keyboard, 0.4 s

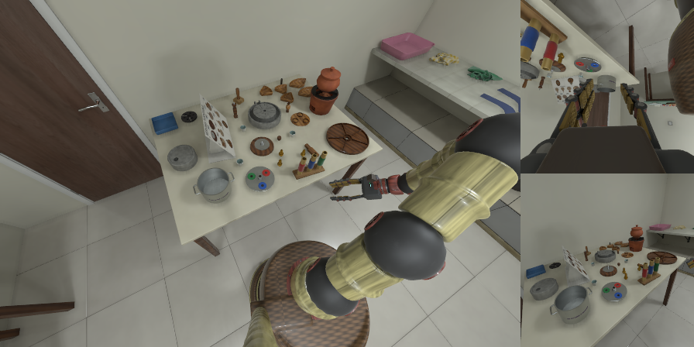R 348 766 386, -76 62 19, -17 10 -98, 56. Camera 1826, 0 85 53, 100 0 0

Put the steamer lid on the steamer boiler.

> a20 f1 w15 q13 l9
